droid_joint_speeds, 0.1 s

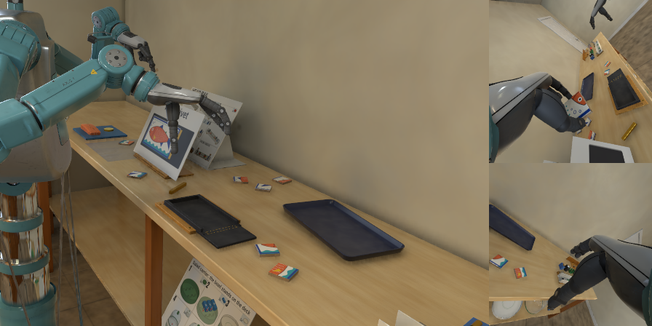R joints -21 61 38 134 36 -71 35, 411 -479 333, 36 -23 -91, 89 -21 40, 96, tips 15 -12 123, 21 106 124, 4 106 125. L joints 48 38 -15 142 66 -93 10, 384 139 400, 35 -13 -93, -54 78 -32, 32, tips 15 -15 124, 15 -80 125, 6 -45 62. Torso joints 440. Base. Camera 172 -1379 572, 34 89 -29, 94 -34 7

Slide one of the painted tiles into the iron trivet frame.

[0.00, 0.00, 0.00, 0.00, 0.00, 0.00, 0.00, 0.00, 0.000, 0.000, 0.000, 0.000, 0.000, 0.000, 0.000, 0.000, 0.000, 0.39, -0.24, -0.26, -0.08, 0.07, -0.11, 0.03, 0.82, 0.000, 0.000, 0.000, 0.000, 0.000, 0.000, 0.000, 0.000, 0.000, 0.001, 0.000, 0.000, 0.00]
